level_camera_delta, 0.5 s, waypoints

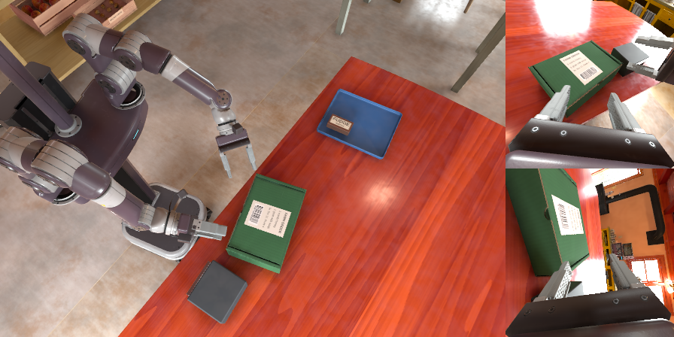R -124 956 245, 95 27 -14, 26 -96 -9, 70. L -64 945 440, 27 58 -77, -95 0 -33, 70. Base. Camera 1122, -3 90 43, 100 3 0

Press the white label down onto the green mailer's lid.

R500500500500500500500 L495494515501500500500 B500500500
